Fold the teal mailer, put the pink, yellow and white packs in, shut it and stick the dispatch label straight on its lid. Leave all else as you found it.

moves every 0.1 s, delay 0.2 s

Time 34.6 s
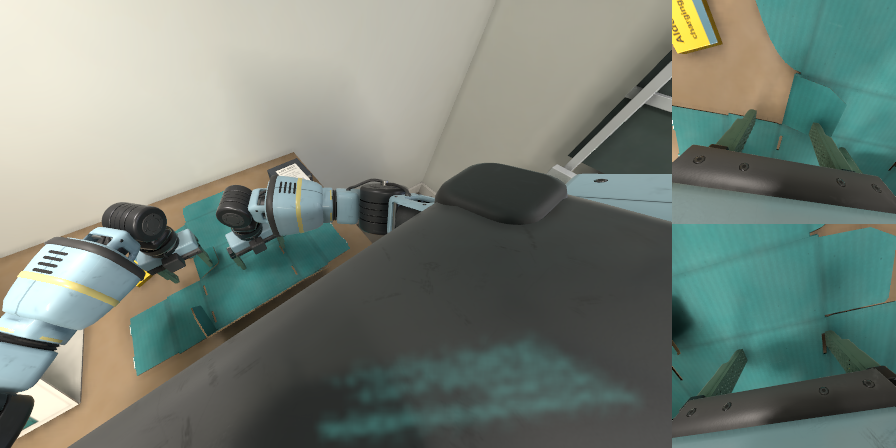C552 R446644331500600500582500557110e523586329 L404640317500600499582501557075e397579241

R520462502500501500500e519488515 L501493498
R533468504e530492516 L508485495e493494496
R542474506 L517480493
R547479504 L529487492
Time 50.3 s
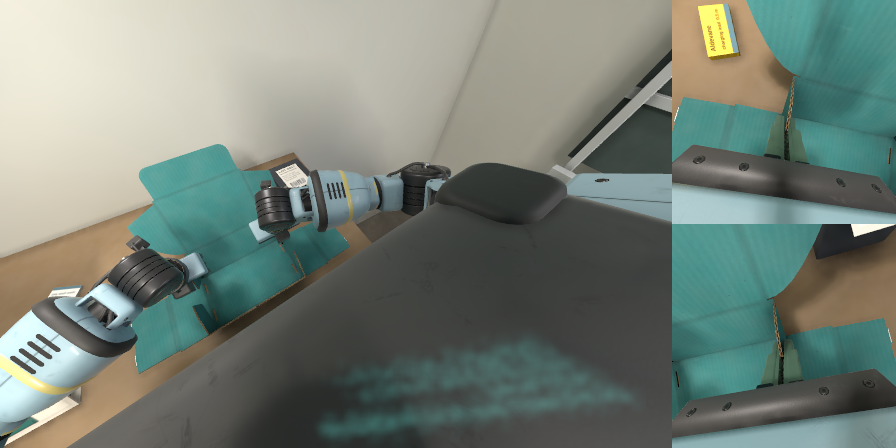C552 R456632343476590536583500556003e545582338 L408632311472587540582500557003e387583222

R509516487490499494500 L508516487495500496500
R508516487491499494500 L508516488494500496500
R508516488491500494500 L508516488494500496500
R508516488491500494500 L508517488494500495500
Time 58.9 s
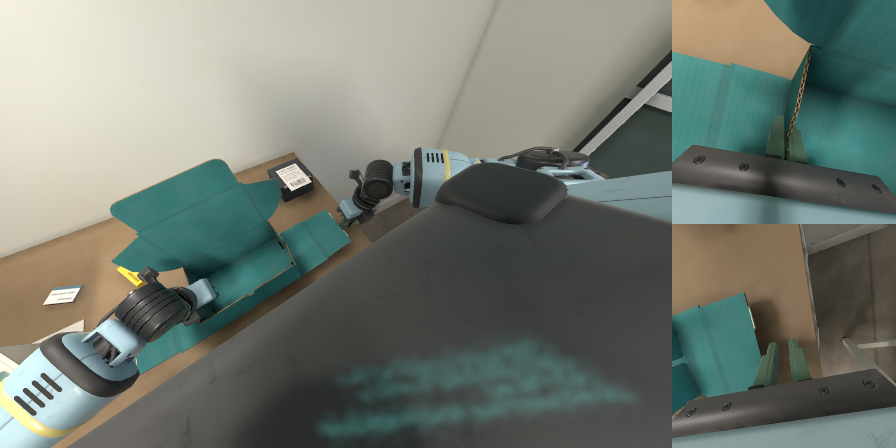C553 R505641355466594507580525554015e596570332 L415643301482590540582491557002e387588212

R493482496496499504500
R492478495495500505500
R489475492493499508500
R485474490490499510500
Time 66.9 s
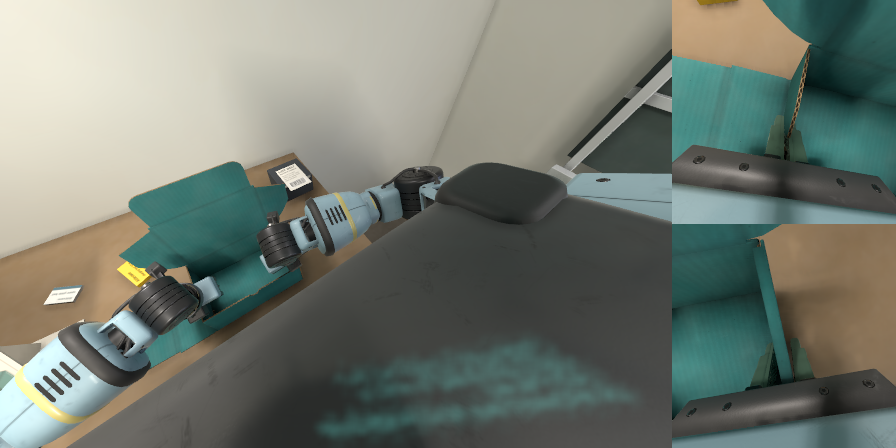C552 R467643329491592537581485556020e543584337 L415643301476590536582500557003e388588216

hold
R499515501502501502490 L500506500501500501512
R498512500500501504500 L500504499
R498509500499500506491 L502493497500500500500e496495500
R497506500499499506492 L503480494498500499500
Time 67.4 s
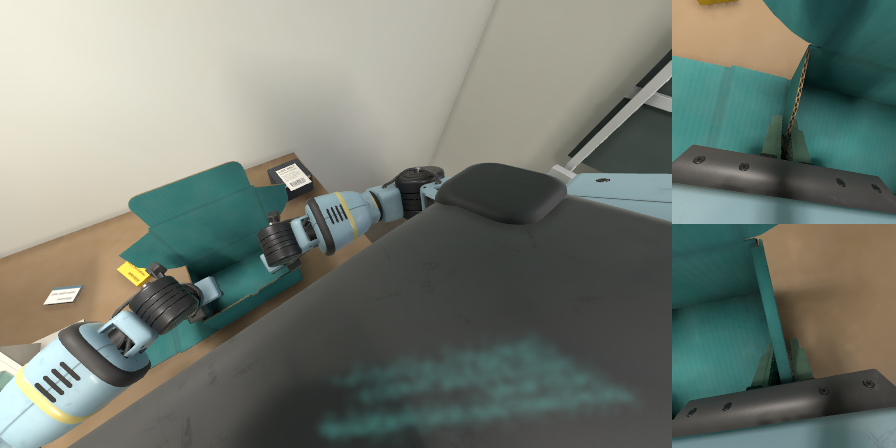C552 R467643329491593536582487556019e544584337 L415643301476590536582500557008e388588216

R498503500499499505493 L502467494498500498500
R498501500499499505494 L503463492497500497500
R498500501501499503495 L501462490496500496500
R499500502502499502495 L497464487497500495500
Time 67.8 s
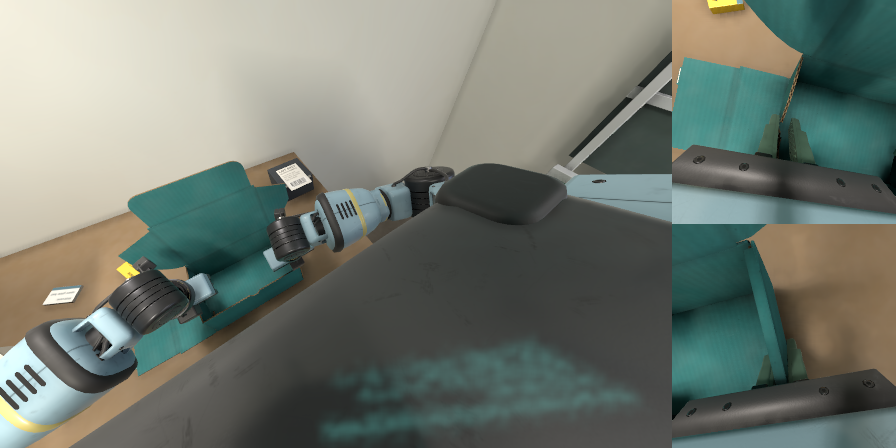C553 R467642328482594529583499556010e549584337 L417632298478592533582499557015e386585216

R505501505501499502495 L485473482499501492500e484482477
R513502508499500502500 L473485477501501490500e481482459
R517502511498500503500 L465498475501500491500
R518502512498500505500 L462508475500500493500
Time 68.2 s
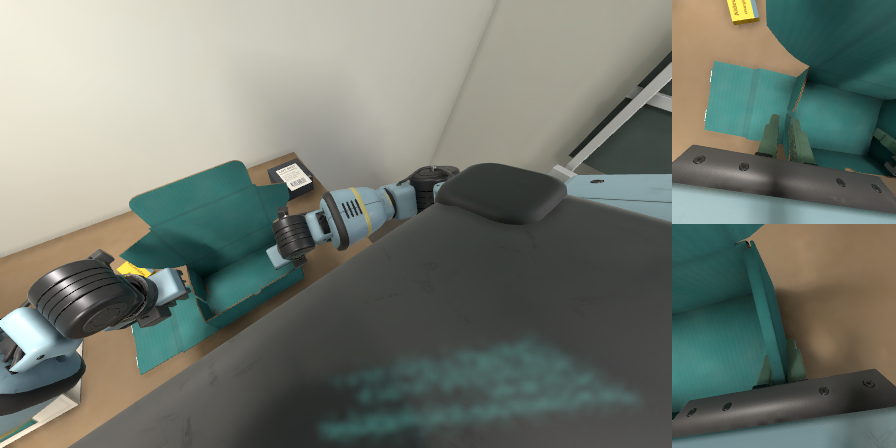C553 R468642329479593529583501556009e552584337 L413618291487594531582493556015e381578212

R518502512497500505500 L461513475500500495500
R516502511498500503500 L462516476500500495500
R509502507499500502500 L468525480500501495500
R503502502 L475531485501501494500
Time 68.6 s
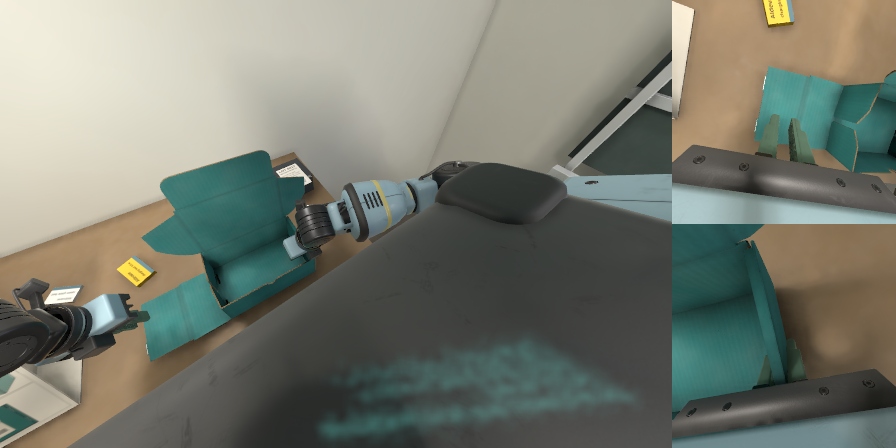C553 R475642334474593525583508556009e563582338 L396621280496595532581484556015e375573192

L486534492501500494500
L496531499501500496500
L501519502501500498500
hold
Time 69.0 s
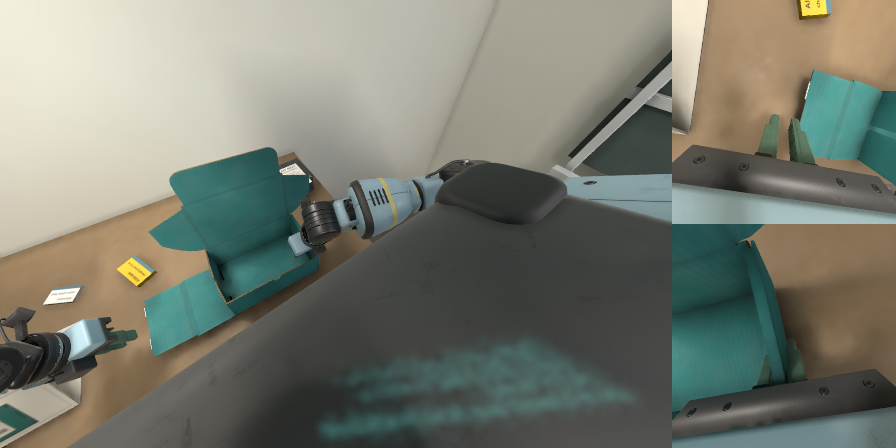C552 R477642335473593524583509556009e567581338 L387634275505594533580477555015e376572181

L500501500
hold
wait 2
L501508500
L502515501499500499500
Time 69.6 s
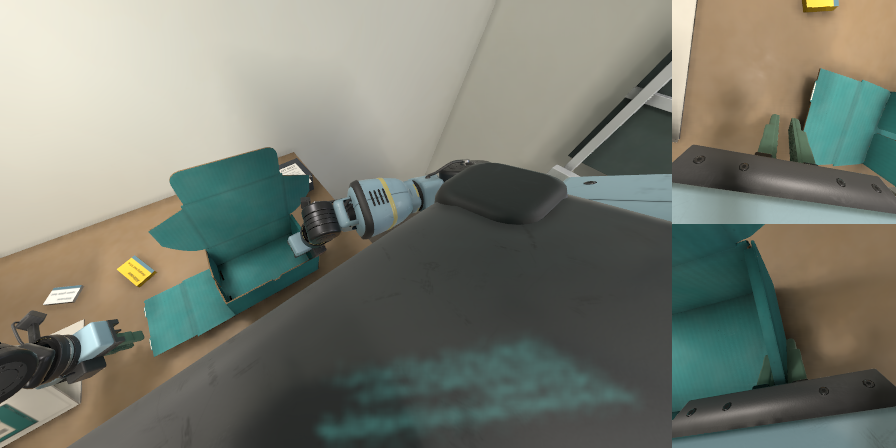C553 R477642335473593524583509556009e567581338 L387637275506594534580476555015e377574181

L506513504
L509504507501500498500e500502506
L508495505501500498500
L506487504501500497500
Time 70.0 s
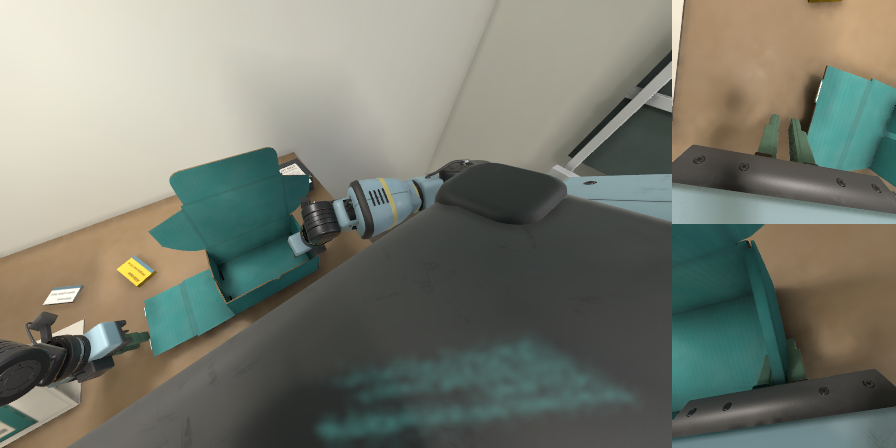C553 R477642335473593524583509556009e567581338 L388641276507594533580475555015e378577183

L506481504502500495500
R500502500501499500500 L508477505504501493500
L511475508505501490500
L514475510506501487500
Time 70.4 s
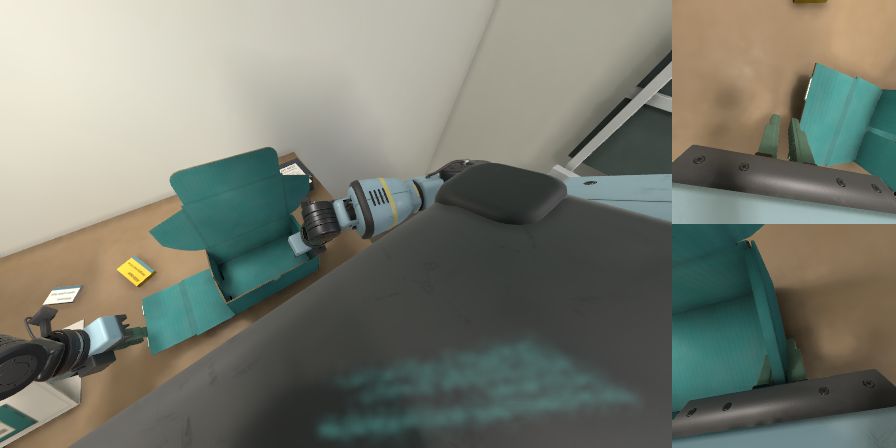C552 R477642335473593524583509556009e567581338 L391636278511593535578470554014e377575183

L517480512507502484500
L520487513507502483500
L521493514507502483500
L521498514508502484500
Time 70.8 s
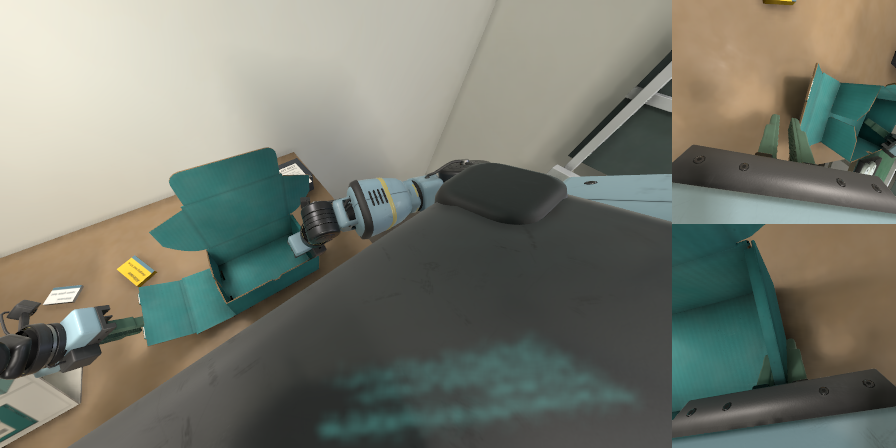C552 R477642335474593525583508556009e566581338 L396626281528586543572452550014e376573182

L518502513507502486500
L517505512505502489500
L513505508503501493500
L505502503
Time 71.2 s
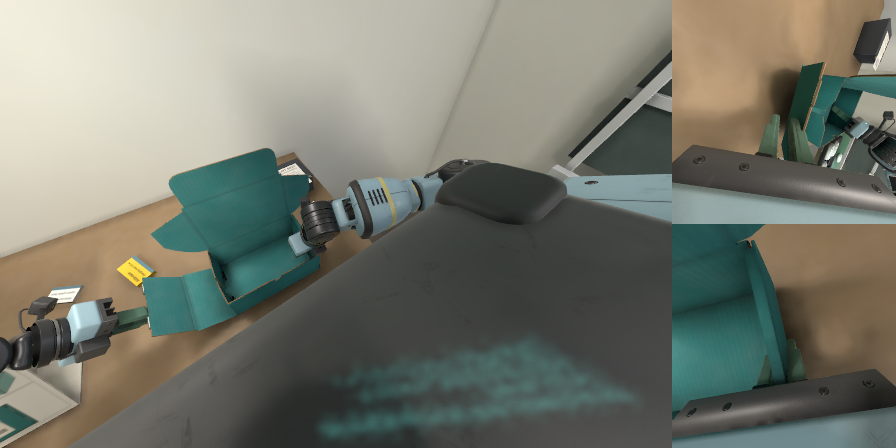C552 R478642336476594526583506556009e566581338 L404624287547572550560432542014e378578183

hold
hold
hold
L504509504501500499540
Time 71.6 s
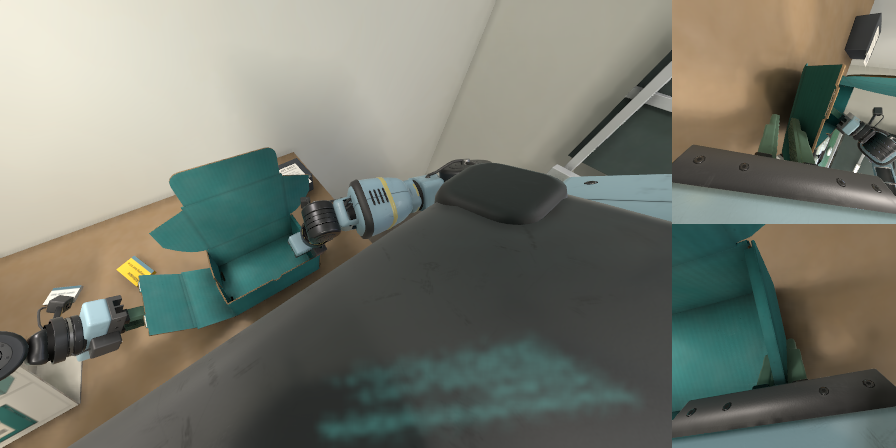C552 R477642335474593524582508557009e567580338 L407625289552568551556427539015e379581184

L509517507502500497540
L512520508501501497540
L513518509501501497532e506510509
L515513510501500498500
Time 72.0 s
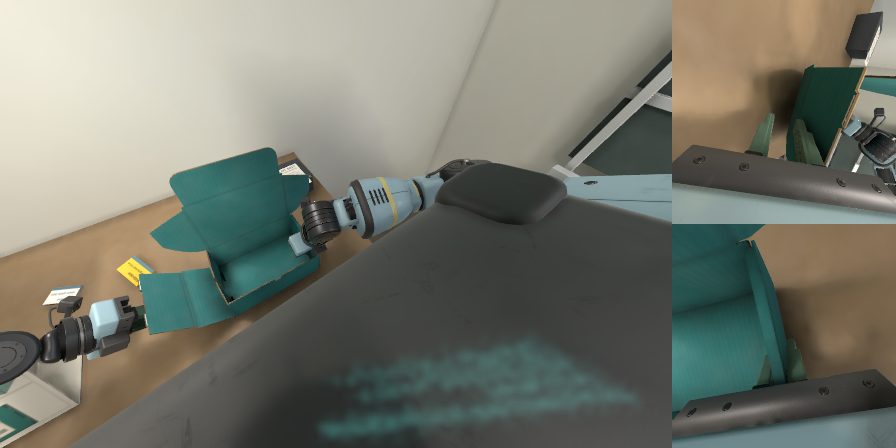C552 R477642335474593524582508557009e567580338 L409629290554566552555425538036e381583185

L516506511501500499500
L514497510501500499500
L511491507
R498502499501501501500 L509485506
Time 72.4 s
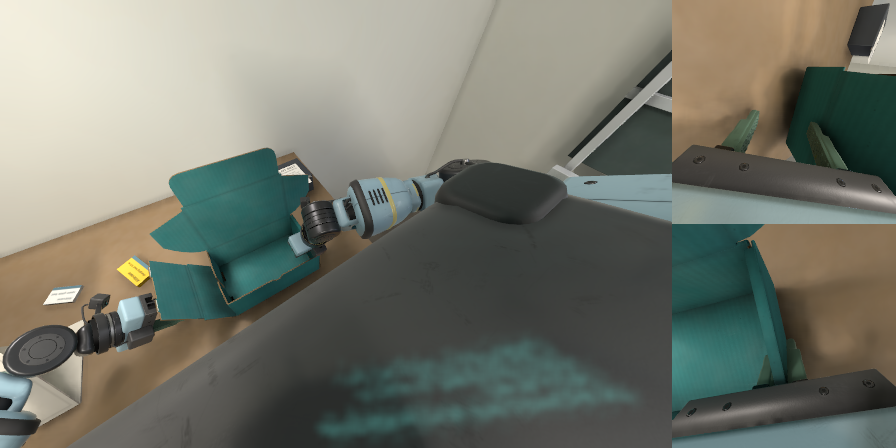C552 R477642335474593524582508557009e566580338 L415635294556563553552423536068e383587190

R498502499502501499500 L509482506500500499500
R499502499504501496500e490500502 L513480509
R498502499504500495500 L518482513500499501500
R498502499504500496500 L522488516499498505500
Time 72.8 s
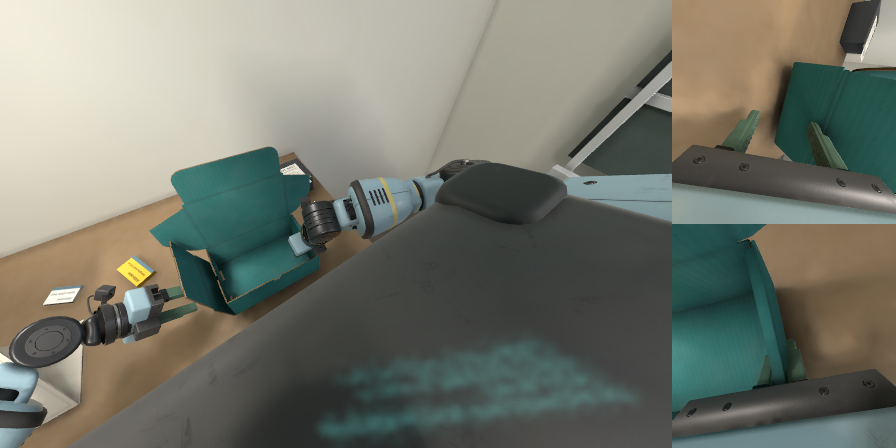C553 R477642335474593524582509556009e566581338 L419629297557563553552422536067e382587192

R499502499503500497500 L523495516497498508500
L522501513496498511500
R499502499 L516506510494497514500
R499502499501500500500 L509506506494497514500
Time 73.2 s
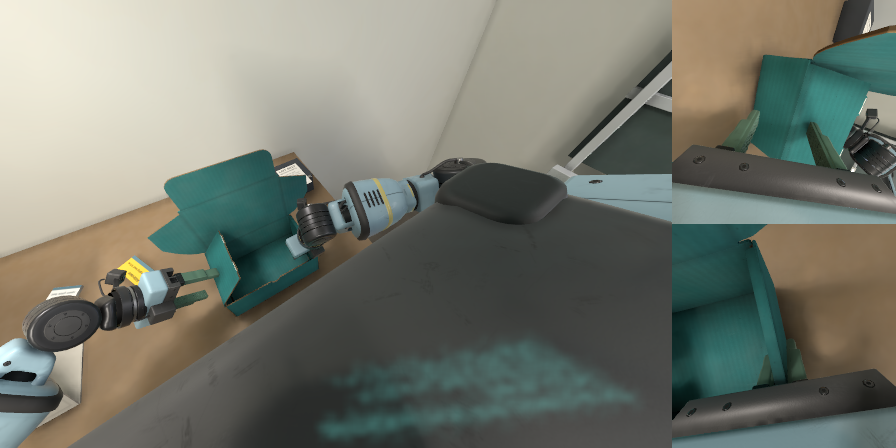C552 R477642335478593528582503557009e563580339 L427623303551567553556427539067e383586199

L504505503495498511500
L501504501497499506500
hold
hold
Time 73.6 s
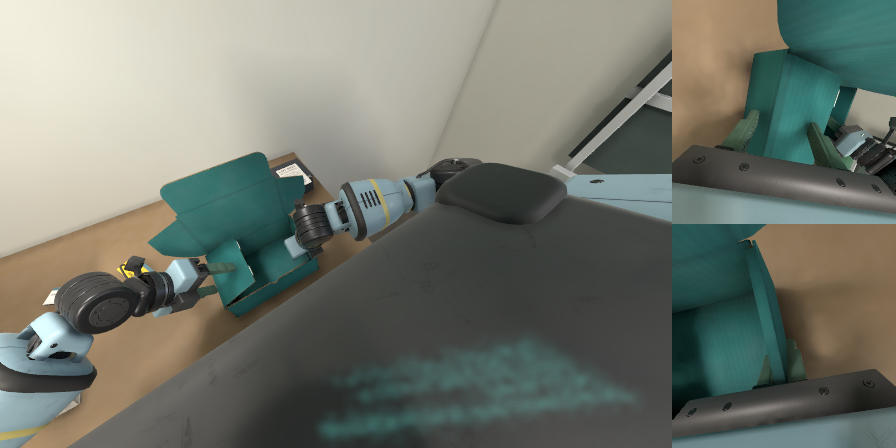C553 R477642335480594529583500557009e562580339 L432625306536579549566441546068e384585208

L498504499498500505474
L497507498496499510500
L497509498495498514500
L498510498495498516500e503496518
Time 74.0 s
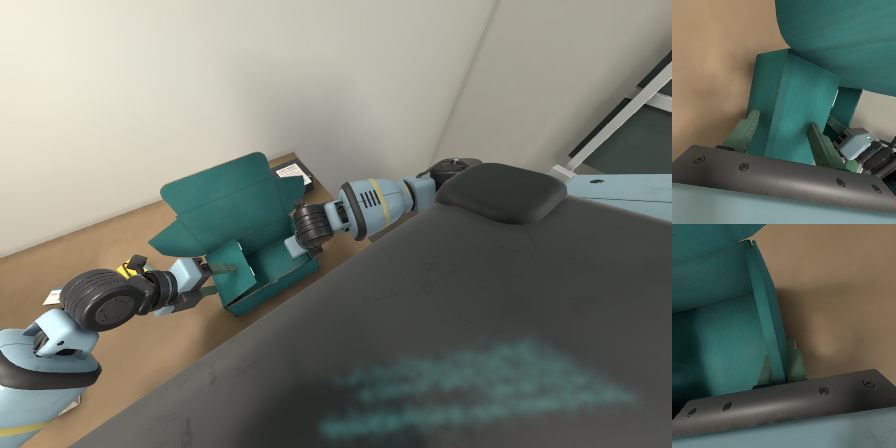C553 R477642335480594529583500556009e562580339 L432626306532582548569445547060e384585209

L498512499494498517500
L498512499493498517500
L499513499493499517500
L500514500493499517500
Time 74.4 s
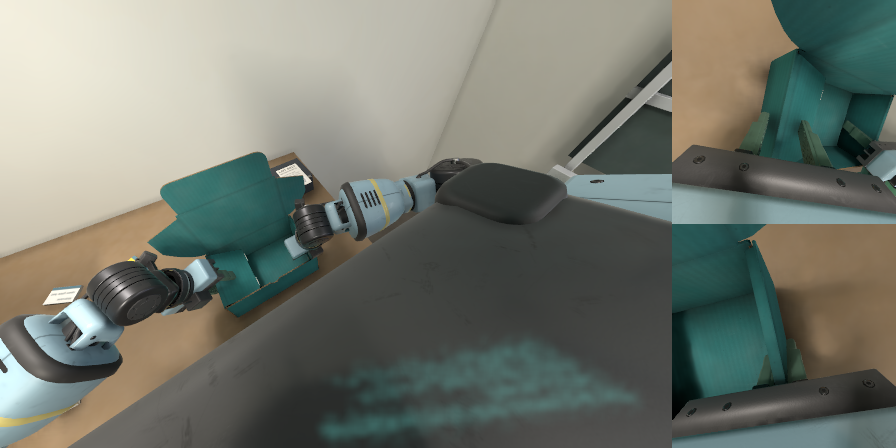C553 R477642335480594529583500556009e562580339 L431629305512590542577465553042e385584216

R499501499 L500514500493499518500
L500514500493500517500
L498514499494500515500
L497512499495500511500
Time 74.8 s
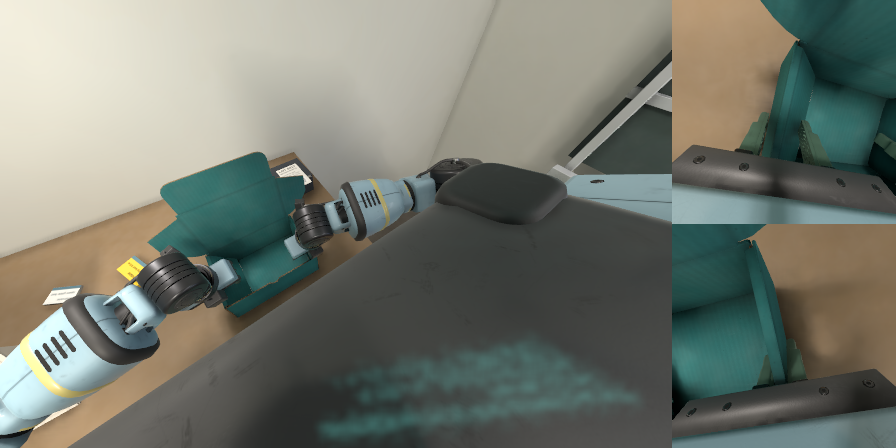C553 R477642335481594529583500556009e562580339 L431634305491594534582487556042e390584227

L498507499496500506500
hold
hold
L496501497499500502460
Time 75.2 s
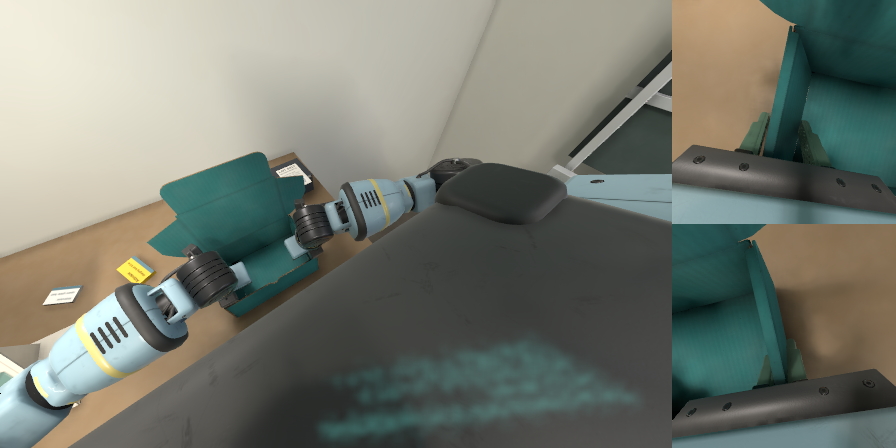C553 R477642335480594529583500556009e562580339 L430639305472593526582509556042e395585233

L493501495498500504460
L491500494497500504461e497494501
L489501493496499505500
L493503495
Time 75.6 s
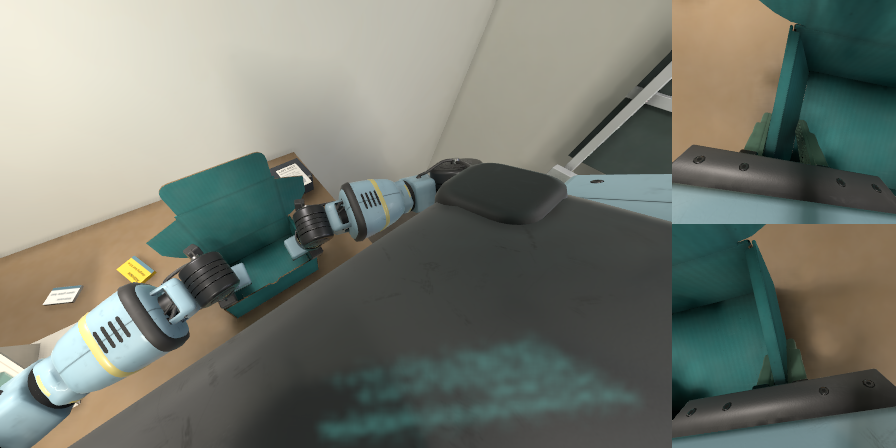C553 R477642335480594529582500557009e562580339 L430639304471592525582511556032e395584233

hold
L495503498497499505500
hold
hold
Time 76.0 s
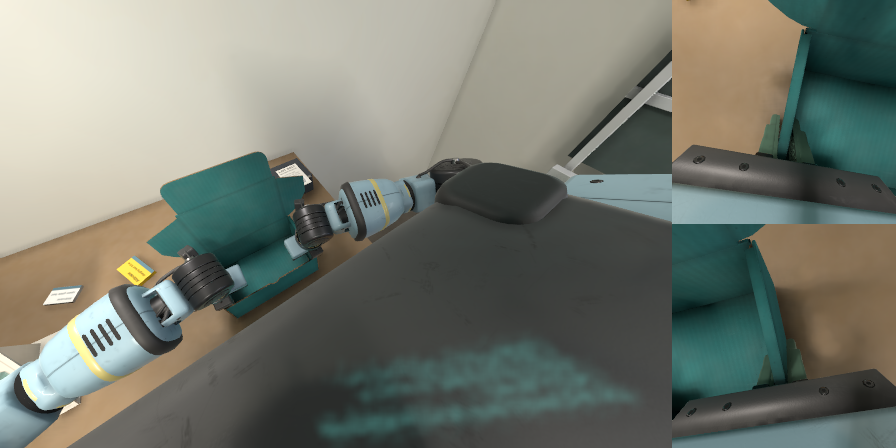C553 R477643335480594528582501557009e562580339 L428639303471592525582511556014e393583232

R500503501502501500508 L495508498496499505508
R499504501 L495514498
R500505501 L495516498497499506508
R500507501 L496519498498500503508
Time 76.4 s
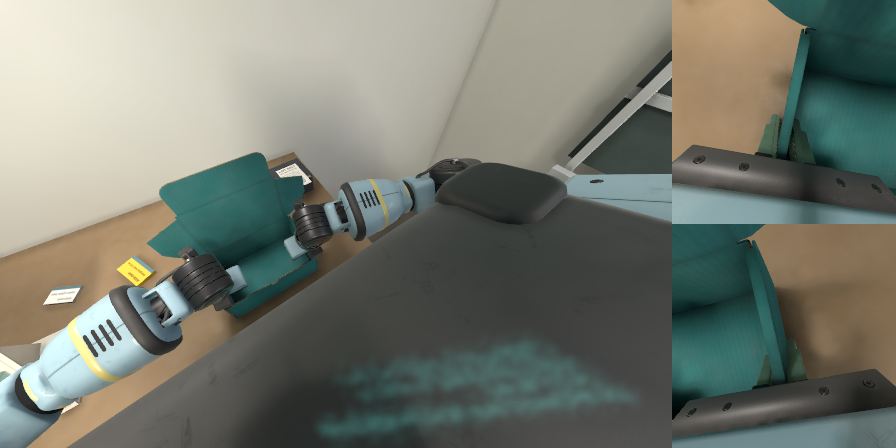C552 R476643335481594528582500557009e561580339 L427640303470592524582512556016e393584232

R500510501 L497519498497499502508
R500512501 L497517498
R500515501 L497518499498500503508
R500517500 L497518499
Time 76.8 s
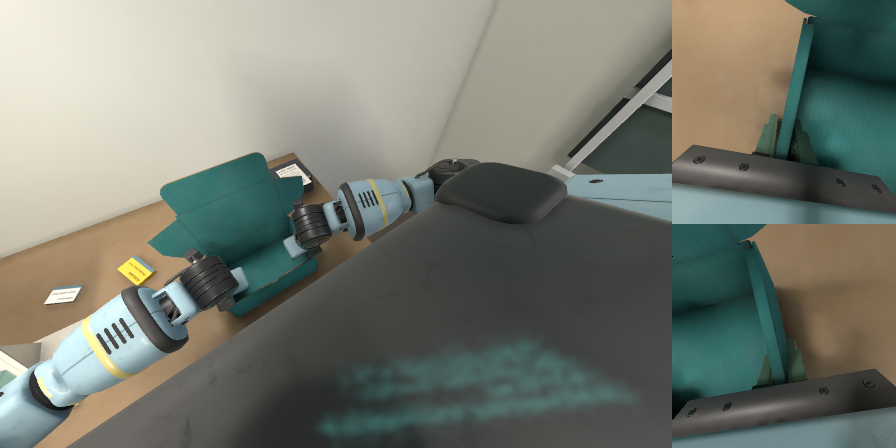C552 R476643336481594529582500557009e561581340 L427643303469592523582514556019e394585233

L497518499
R500517501
R500517501
hold
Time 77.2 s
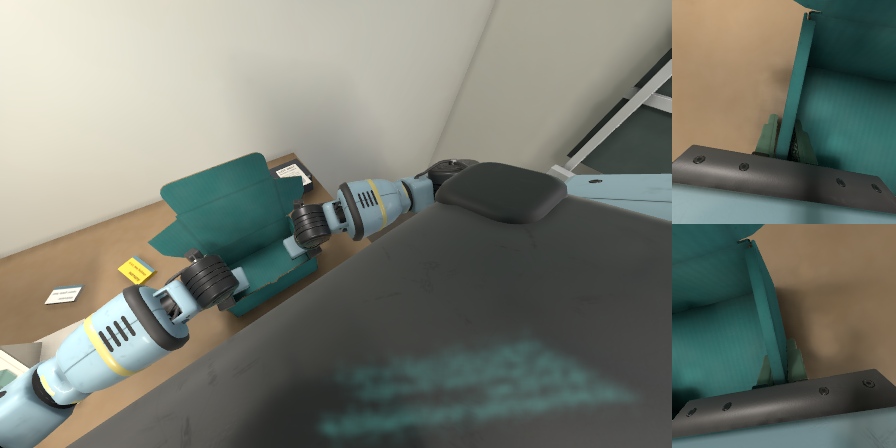C552 R476643336481594528582500557010e560581340 L427643303469593522582514556019e394585234

hold
R500517501502500501531 L496517500500499504521
hold
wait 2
L498517502502500502500
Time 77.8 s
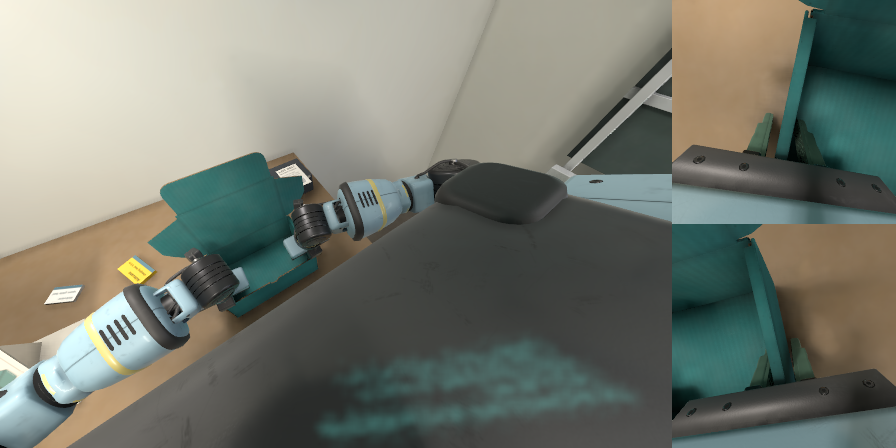C552 R476643336481594528582500557020e560581340 L427643303469593520582515556031e395585234

hold
R499512502 L499513502503500500500
R498504502504500502500 L499505503506500497500
R497495503 L500496503508500494500
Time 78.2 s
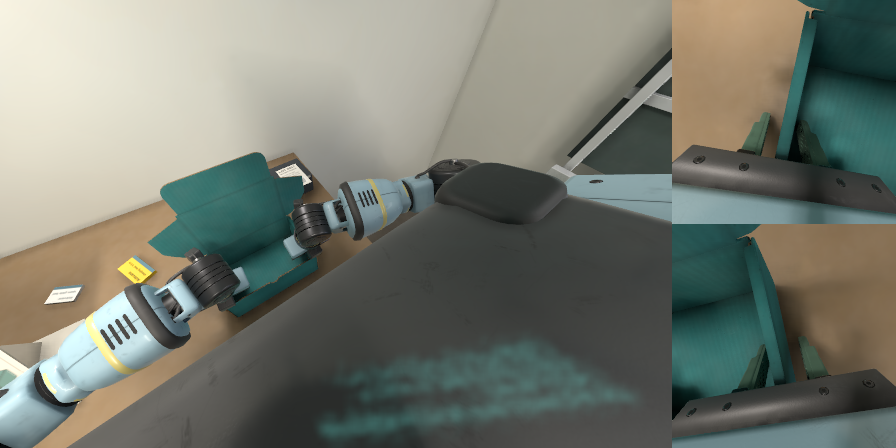C552 R476643336481594527582501557041e561581340 L427643303468593520581516556039e395585234

R496486503 L499487503508500493500e488494486
R496474501 L500475502506500493500e487488490
R499464499500500500500 L501465499502500495500e490485497
R502460499498500498500 L501461498499500497500e492483502
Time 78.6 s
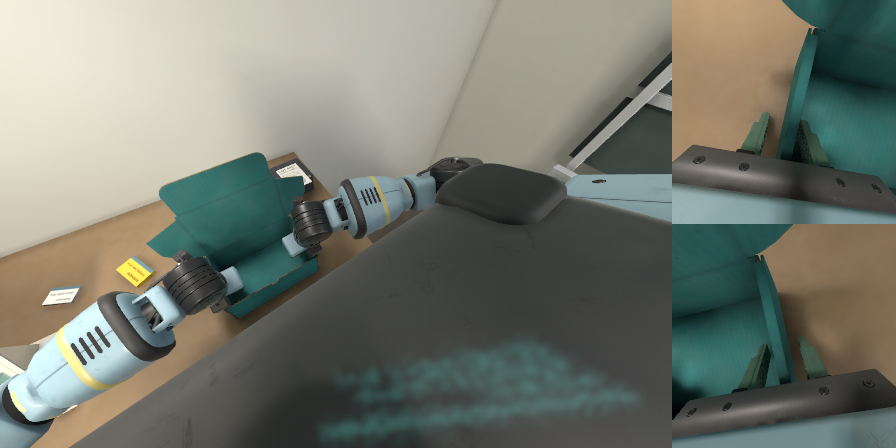C553 R476638335480593529582500557041e562580339 L427638303477593528582503557040e392584229

R502459499496500497500 L500458499497501497500e493481506
R503461500495500497500 L498461497495500497500e494481507
R505465502495500496500 L495465495494500496500
R505475503496500497500 L495475496495500497500
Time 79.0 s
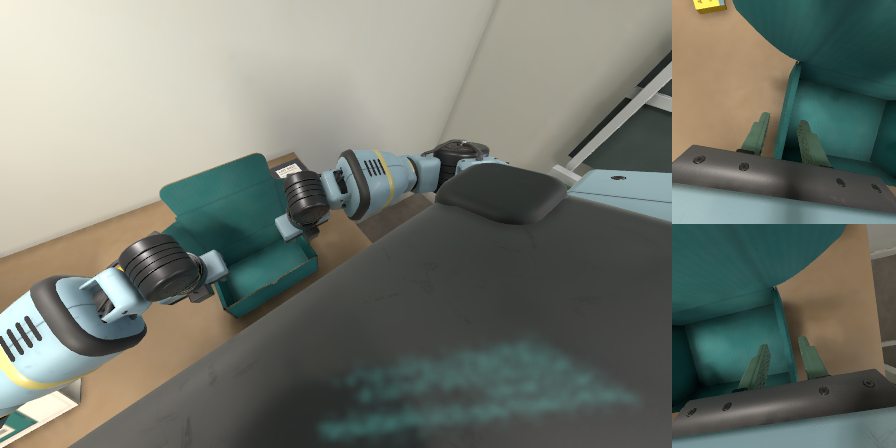C553 R476623335481594527582500557041e560573342 L427623302482595527582500557040e388577229

R503490502497500498500 L497490498
hold
hold
hold
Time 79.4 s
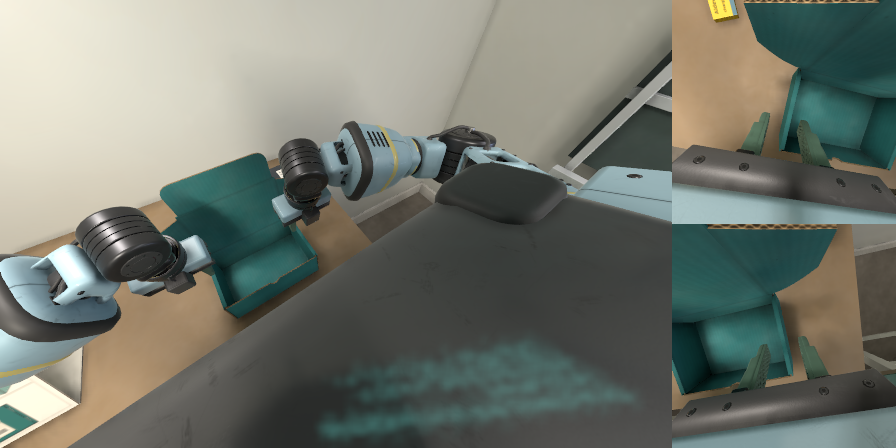C553 R478611336485597521582500557041e560567345 L426611301485597521582500557040e386571231

hold
hold
hold
R501503500 L500503500
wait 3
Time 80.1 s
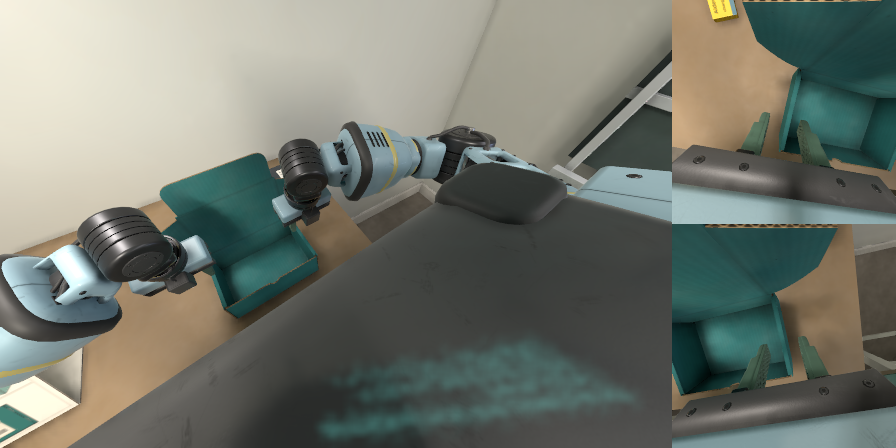C553 R478612336485597521582500557041e560567344 L426612301485597521582500557040e386572231

R495490497501495502500e499493502 L488496494
R490478494501490504500e497488504 L474490488
R486466491501486505500e496485505 L464484480
R485459490501484505500e494484505 L460483474
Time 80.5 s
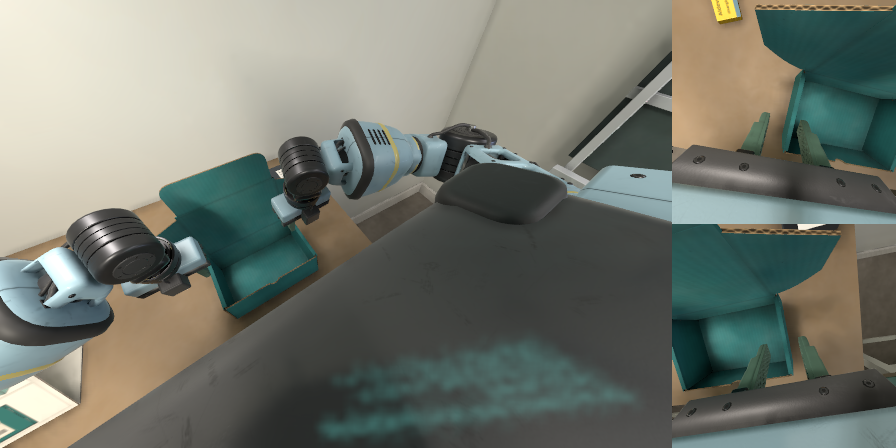C553 R476608335482596521579501561041e560566345 L422610299485597521582500557040e385571229

R484453488501482506500e493481504 L459479472
R484453487501482506500e492481504 L461479471
R483453487502482506500e490481504 L462479471
R483456486502482506500 L462479470
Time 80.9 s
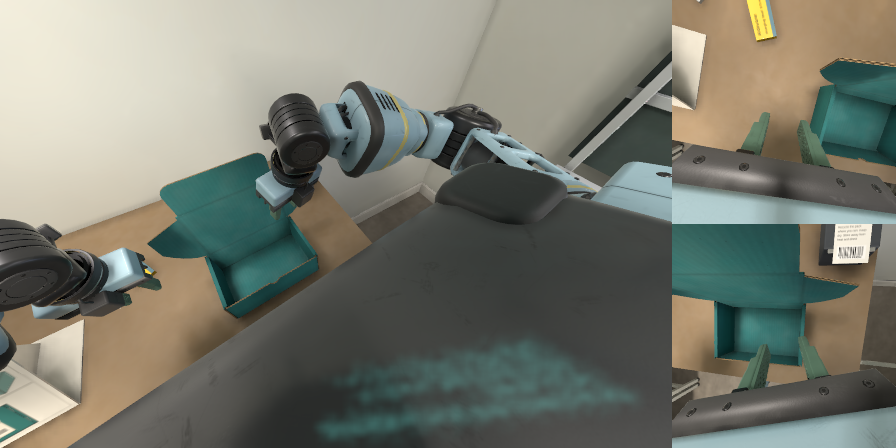C553 R471593331471594518564505577041e558559347 L407603290485597521582500557040e376565214

R483460487501482506500 L462477470
R484467489501483506500 L462478470
R488477493501486506500 L462477471
R492486496501489504500 L462477471
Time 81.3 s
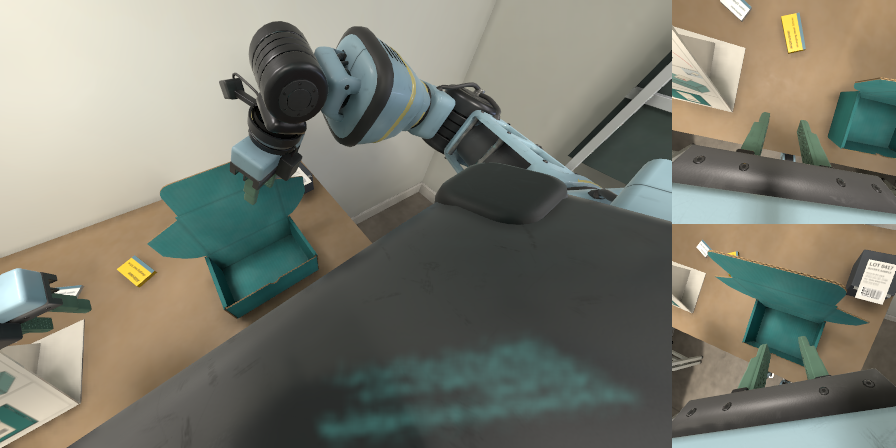C553 R463571325457590509537508592041e553551348 L389592275485597522582500557040e371558196

R496494499500493502500 L463477471
R498499500 L463476470
L462476470
R500501500 L462477471
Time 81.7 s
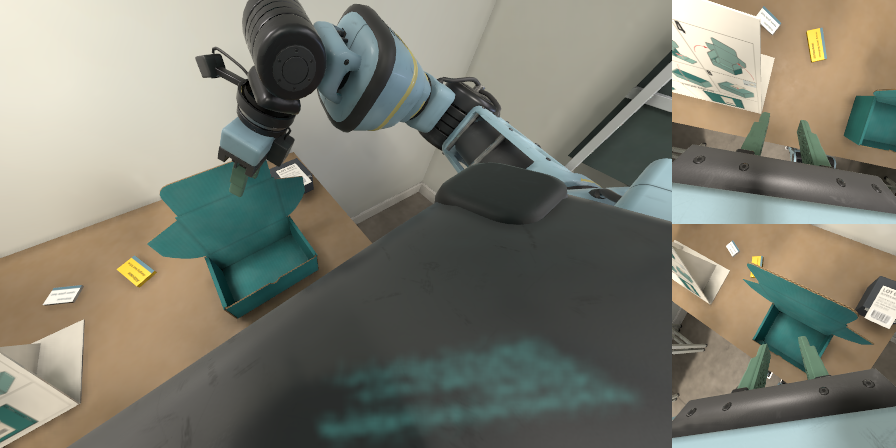C553 R460566323452588503523509597041e551550348 L372582262485597522582500557040e371551179

L462477471
L463477472
L467482474
L473487479
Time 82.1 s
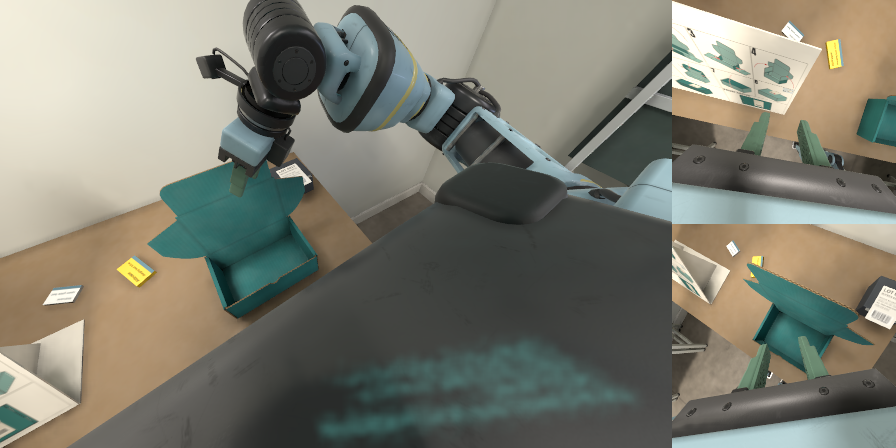C553 R460566323452588503523509597041e551550348 L356571249485597521582500557040e373546167

L484493488
L495498496
hold
hold
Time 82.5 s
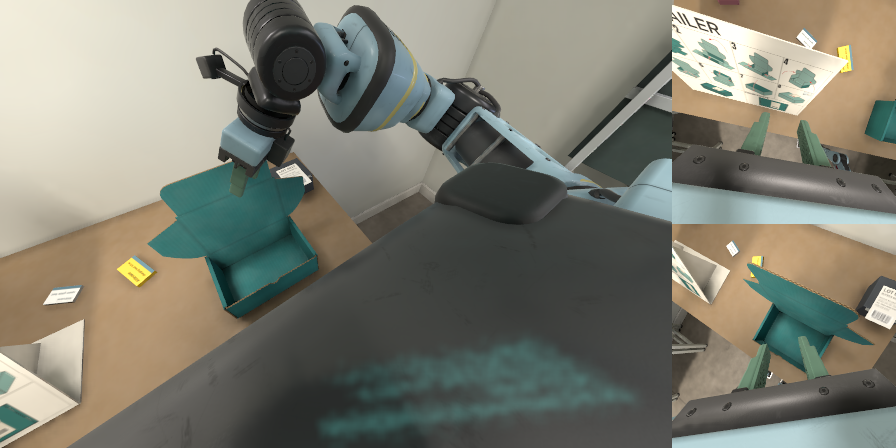C552 R460566323452588504523509597041e551550348 L346566242486597521582500557040e374544162

hold
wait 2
R500499500 L500499501
hold
L500499500
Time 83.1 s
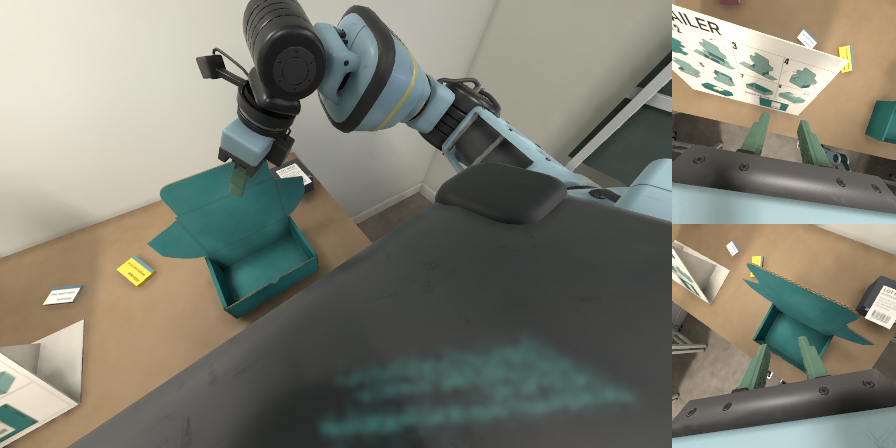C553 R460566323452588504523509597041e551550348 L346566241485597521582500557040e374544162

hold
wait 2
B500502500
B500504499
R499500499 B500507498
